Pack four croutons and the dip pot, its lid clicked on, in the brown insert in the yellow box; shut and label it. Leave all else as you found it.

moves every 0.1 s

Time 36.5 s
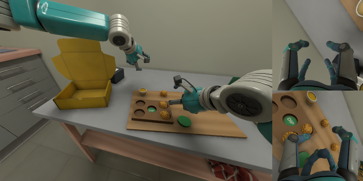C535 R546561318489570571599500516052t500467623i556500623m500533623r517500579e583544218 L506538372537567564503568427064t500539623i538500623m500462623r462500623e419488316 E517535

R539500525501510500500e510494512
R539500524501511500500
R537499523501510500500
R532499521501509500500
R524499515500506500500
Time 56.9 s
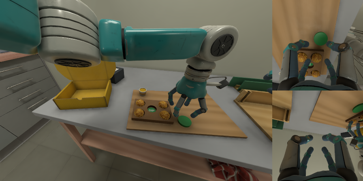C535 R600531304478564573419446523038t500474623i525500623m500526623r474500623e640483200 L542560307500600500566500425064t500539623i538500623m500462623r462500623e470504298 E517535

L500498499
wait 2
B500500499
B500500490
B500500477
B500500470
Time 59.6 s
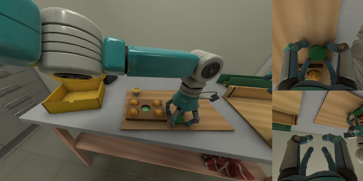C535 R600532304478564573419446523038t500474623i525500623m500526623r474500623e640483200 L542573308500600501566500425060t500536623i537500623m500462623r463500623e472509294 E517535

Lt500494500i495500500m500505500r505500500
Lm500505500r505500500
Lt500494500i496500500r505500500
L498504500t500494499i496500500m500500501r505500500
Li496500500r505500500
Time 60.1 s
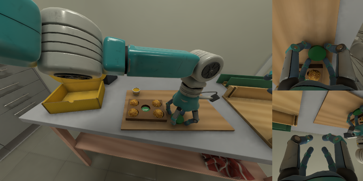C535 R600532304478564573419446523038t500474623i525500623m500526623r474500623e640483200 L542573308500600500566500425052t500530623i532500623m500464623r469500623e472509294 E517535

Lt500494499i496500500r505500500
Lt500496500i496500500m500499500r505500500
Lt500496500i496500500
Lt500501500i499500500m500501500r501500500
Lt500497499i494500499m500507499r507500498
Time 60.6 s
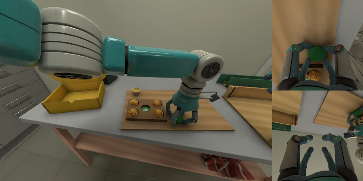C535 R600532304478564573419446523038t500474623i525500623m500526623r474500623e640483200 L542573308500600500566500425049t500527623i531500623m500464623r470500623e472509294 E517535

Lt500494498i489500497m500512498r512500497
Lt500491497i486500496m500514497r514500496
Lm500511497
hold
hold
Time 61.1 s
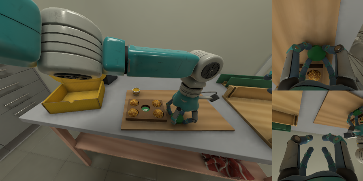C535 R600532304478564573419446523038t500474623i525500623m500526623r474500623e640483200 L542573308500600500566500425044t500525623i529500622m500468622r472500623e472509294 E517535

L498498500
L498491500
L496478503
L492469507
L483471516500502500500
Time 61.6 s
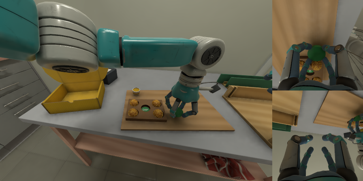C535 R600531304478564573419446523038t500474623i525500623m500526623r474500623e640483200 L540564310500600500566500425044t500525623i529500622m500468622r472500623e469507297 E517535

L475477524500506500500e476490521
L471485529500511500500e473490520
L469492530500515500500
L469496529499517500500
L469498529499518500500
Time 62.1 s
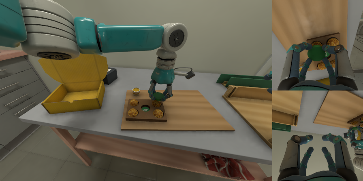C535 R600531304478564573419446523038t500474623i525500623m500526623r474500623e640483199 L523559327500600500545500411044t500525623i529500622m500468622r472500623e455503307 E517535

L469499530500519500500
L468498530500519500500t500492497i487501496r512501496
L469498530500519500500i487501496m501510498r512501496
L469498530500519500500i487501496m501510498r513501496
L471498528500518500500i487502496m501510498r513502496
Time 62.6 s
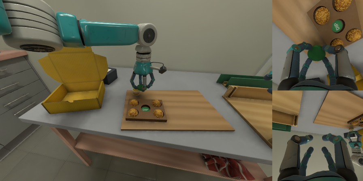C535 R600532304478564573419446523038t500474623i525500623m500526623r474500623e640483199 L506559344500600500511500401044t500525622i529500622m500468623r472500623e442499312 E517535

L473498526500516500500i487502496m501511497r513502496
L479498519500512500500i487502496m501511497r512502496
L487498512500508500500i487502496m501511497r512502496
L494498505i487502496m501510497r512502496
L498498501501501500500i487502496m501510497r513502496
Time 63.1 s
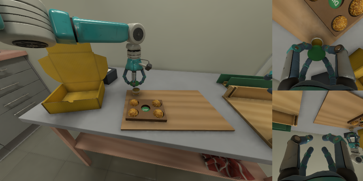C535 R600532304478564573419446523038t500474623i525500623m500526623r474500623e640483199 L498558352500600500494500400044t500525622i529500622m500468623r472500623e437497313 E517535

Li487502496m501510497r513502496
L500499499i487502496m501510497r512502496
L501499499i487502496m501510498r512502496
L502502497i487502496m501510498r512502496e502498501
L503505495i487502496m501510498r513502496
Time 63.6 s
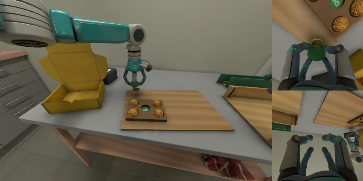C535 R600532304478564573419446523038t500474623i525500623m500526623r474500623e640483199 L499559351500600500494500400044t500525622i529500622m500468623r472500623e437497313 E517535

L504508493i487502496m501511497r512502496
L506512491i487502496m501511497r512502496
L504512493i487502496m501510497r512502496
L502510496i487502496m501510497r512502496
L500507499i487502496m501510497r512502496
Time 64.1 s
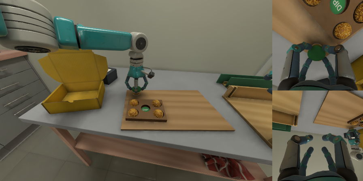C535 R600532304478564573419446523038t500474623i525500623m500526623r474500623e640483199 L501566348500600500494500400044t500525622i529500622m500468623r472500623e439500312 E517535

L499504500i487502496m501510497r512503496
Li487503496m501510498r512503496
L500502499i487503496m501510498r512503496
L500501499i487503496m501510498r512503496
Li487503496m501509498r512503496
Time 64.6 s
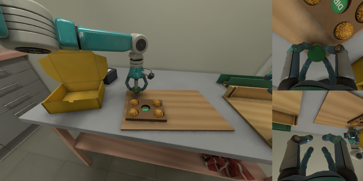C535 R600532304478564573419446523038t500474623i525500623m500526623r474500623e640483200 L501566349500600501494501400044t500525623i529500623m500468622r472500623e440501312 E517535

Lt500490495i484503494m501513496r515503494
L499502499t500483492i474503488m501524491r525503488
L500505499t500479490i469503485m501529488r530503485
L500506499t500479489i468503483m501530487r530503484
L500505499t500479489i468503484m501530487r531503484
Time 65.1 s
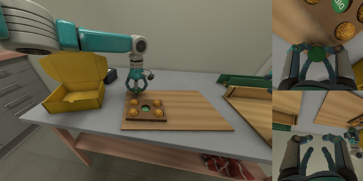C535 R600532304478564573419446523038t500474623i525500623m500526623r474500623e640483200 L501568349500600501494501400042t500524622i528500622m500469622r473500622e440501312 E517535

L499507499i469503484m501529487r531503484
L499508499i469503484m501530487r531503484
L499510499i469503484m501530487r531503484
L499511499i469503485m501530487r531503484
Lt500480490m500531486
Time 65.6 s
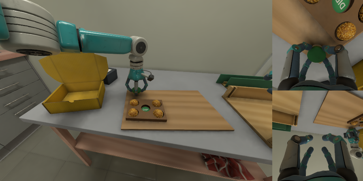C535 R600531304478564573419446523038t500474623i525500623m500526623r474500623e640484200 L501568349500600501494501400042t500524621i528500621m500469622r473500622e440502312 E517535

hold
hold
L499506499t500483493i474500489m500526490r527500488
L499500499t500486494i478500491m500522492r523500490
L500489498t500487495i480500493m500520493r521500492
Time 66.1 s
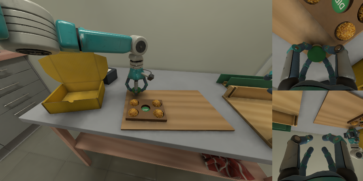C535 R600532304478564573419446523038t500474623i525500623m500526623r474500623e640483199 L501567348500600500494500400042t500524622i528500622m500469622r473500622e440501311 E517535

L501477495t500488496i482500494m500517495r519500493
L505471486t500489496i482500494m500516495r517500494
L509475475t500490496i483500494m500515496r516500494
L513484463m500514496r515500495
L515493456i484500495
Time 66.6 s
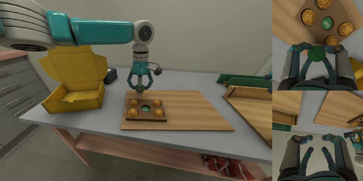C535 R600532304478564573419446523038t500474623i525500623m500526623r474500623e640483199 L506557336500600500494500400043t500525622i529500622m500468622r472500622e437499312 E517535

L516498454t500491496i485500495r514500495e504506497
L515500458m500513496
L511502470
L506502483
L502501493
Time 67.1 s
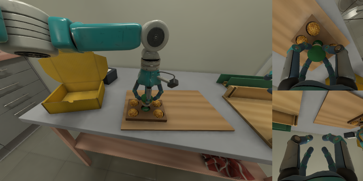C535 R600532304478564573419446523038t500474623i525500623m500526623r474500623e640483199 L512558319500600500494500400043t500525622i529500622m500468622r472500623e439503311 E517535

L500500497
hold
hold
L499502500t500489496i483500493m501515495r516500494
L499507499t500486494i478500491m501520493r521500491
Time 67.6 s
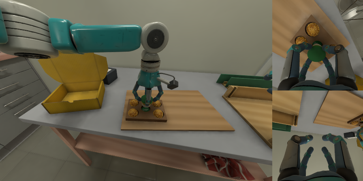C535 R600532304478564573419446523038t500474623i525500623m500526623r474500623e640483199 L511559319500600500494500400043t500525622i529500622m500468622r472500622e439503310 E517535

L499511498m501521493
L499513499m501521493
L499512499t500486494m501521493
L499510499
L500507499
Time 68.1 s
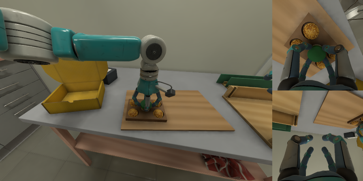C535 R600532304478564573419446523038t500474623i525500623m500526623r474500623e640483199 L511566319500600500494500400043t500525622i529500622m500469622r473500622e439507309 E517535

L500504499
hold
hold
hold
hold
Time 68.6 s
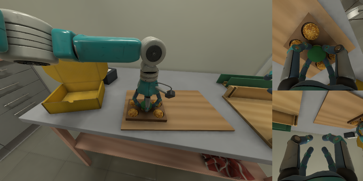C535 R600532304478564573419446523038t500474623i525500623m500526623r474500623e640483199 L511567319500600500494500400043t500525622i529500622m500469622r473500622e439507308 E517535

Lt500512501i508500501m500491501r492500501
Lt500514503i509500502r491500502
Lt500514502i509500502m500491501r491500502
Lt500515501i509500501m500491501r491500501
Lt500515500i510500501m500490501r490500501
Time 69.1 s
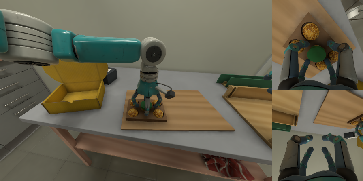C535 R600532304478564573419446523038t500474623i525500623m500526623r474500623e640483199 L511567319500600500494500400072t500543625i539500624m500458624r462500624e439507308 E517535

Lt500512500i510500500m500490500r490500500
L500499500t500508500i510500500m500490500r490500500
Lt500506501i510500500m500491500r490500500
Lt500505500i510500499r490500499
Lt500505500i510500499m500494500r490500499
